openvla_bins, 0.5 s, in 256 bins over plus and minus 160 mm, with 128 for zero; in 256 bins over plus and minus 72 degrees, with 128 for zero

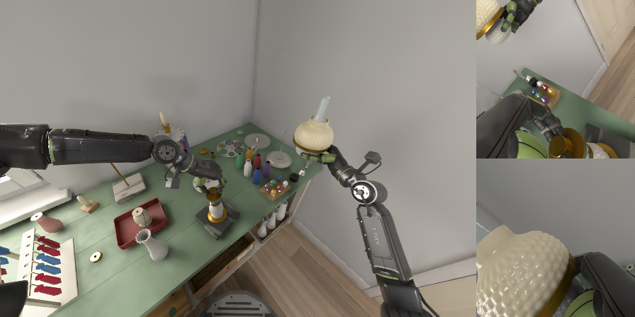R 259 -36 587, -82 -31 49, 57 -56 60, 72, tips 15 5 124, 24 91 126, 6 93 125, -10 43 56, -22 41 51. L -88 111 558, 1 74 68, -97 17 -18, 21, tips 17 -28 124, 23 -64 125, 6 -64 125, -10 -43 56, -21 -42 51. Base. Head 1 43. Camera 666, 0 -73 -68

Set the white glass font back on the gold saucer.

128 128 128 128 128 128 150 128 128 128 128 128 128 128 128 128 128 128 128 128 128 128 128 128 128 129 193 189 15 127 128 128 128 128 128 128 128 128 128 128 128 128 128 128 128 128 128 128 128
